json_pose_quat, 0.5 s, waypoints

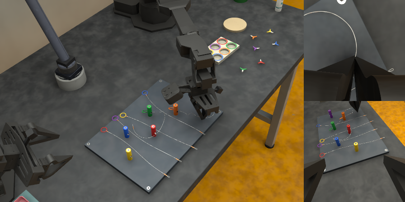R 306 -329 193, 30 76 -58, 91 -40 -6, 66. L 480 39 18, 5 -7 -100, 74 -66 8, 0. Camera 759 -598 819, -40 56 -72, 85 52 -7
{"right": {"position": [0.306, -0.329, 0.193], "rotation": [0.272, -0.753, -0.473, -0.367], "gripper": 0.066}, "left": {"position": [0.480, 0.039, 0.018], "rotation": [0.041, 0.912, 0.409, 0.011], "gripper": 0.000}}

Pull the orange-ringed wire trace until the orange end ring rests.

{"right": {"rotation": [0.271, -0.753, -0.473, -0.368]}, "left": {"position": [0.469, 0.045, 0.017], "rotation": [0.022, 0.861, 0.508, 0.001]}}
